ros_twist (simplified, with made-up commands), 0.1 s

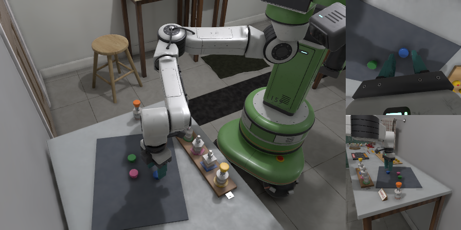R 854 -108 52, 0 0 -100, 17 99 0, 45. Base. Camera 1213 256 802, -55 -46 -70, -64 77 1

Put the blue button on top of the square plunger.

twist: {linear: {x: -0.007, y: 0.004, z: -0.044}, angular: {x: 0.00, y: 0.00, z: 0.00}}
gripper: {position: 0.045}
cmd_vel: {linear: {x: 0.000, y: 0.000}, angular: {z: 0.00}}
